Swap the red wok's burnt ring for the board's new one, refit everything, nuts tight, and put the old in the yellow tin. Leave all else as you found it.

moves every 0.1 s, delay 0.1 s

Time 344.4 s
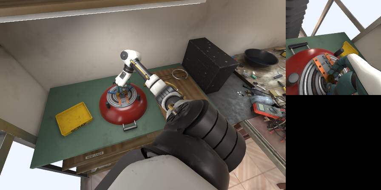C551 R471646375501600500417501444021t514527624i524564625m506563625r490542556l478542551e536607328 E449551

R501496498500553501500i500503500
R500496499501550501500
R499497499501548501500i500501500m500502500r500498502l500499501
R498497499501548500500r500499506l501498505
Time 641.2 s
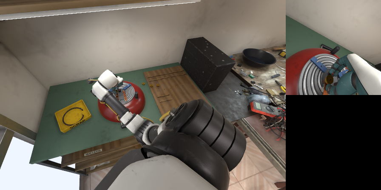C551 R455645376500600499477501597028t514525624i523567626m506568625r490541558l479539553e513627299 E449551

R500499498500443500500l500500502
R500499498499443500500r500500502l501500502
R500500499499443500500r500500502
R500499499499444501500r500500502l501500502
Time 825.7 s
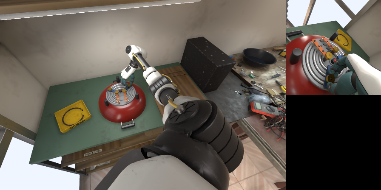C551 R475651394501600501409501458017t514531624i524563625m506562625r490540562l479540557e529601333 E449551

R500498498500545500500t503510497i499494498m500496498r500500497l500500498
R499498498500545501500t503511497i499493498m500495498l500500498
R499498498501546501500t503512497m500494498r500501497l500500498
R499498498501545500500l500501498
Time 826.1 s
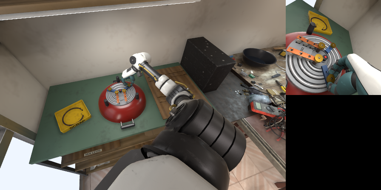C551 R475651394501600500402501519017t513531624i524563625m506562624r490540559l479540554e545606325 E449551

R499498498500546500500r500501498l500501498
R499498498500548500500
R499498498501550500500
R499498499501553499500t504512497i499493498r500501499l500501499
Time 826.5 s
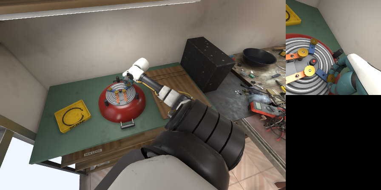C551 R475651394500600499433501574017t513531624i524563625m506563625r490541557l478541552e543615316 E449551

R499498499500556499500
R499498499500558499500
R500498499500558499500r499502499
R500498499500558499500
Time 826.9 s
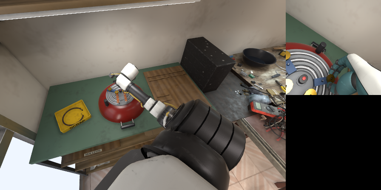C551 R475651394499600499504501600016t514531624i524563625m507562625r490542556l478542551e522623310 E449551

R499498499500558498500
R499498499500558498500
R499498499500557498500
R500498499500556499500
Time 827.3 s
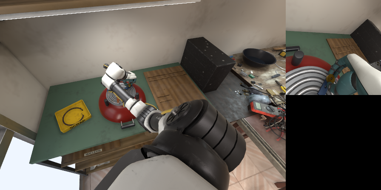C551 R475651394499600500574501567016t514531624i524563625m507562624r489543556l478542551e500616314 E449551

R500498499499555499500
R500498498499548499500
R500497498499537499500
R501497498499522499500
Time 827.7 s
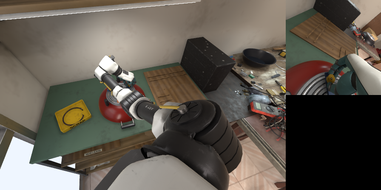C551 R475651394499600500600501504016t513531624i524562625m507562624r489543556l478542551e487600323 E449551

hold
R501497498500502500500t505513497m499496499
hold
hold
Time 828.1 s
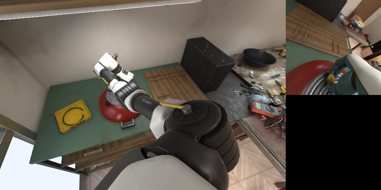C551 R475651394499600500599501490017t514530624i524562625m506562625r489543556l478542551e486597325 E449551

hold
R500497498499496499500t502507498i499496499m500498499
R500496498499490499500t499500500i500499500m501500500
R500496498500477500500t500498500i500502500m500502500
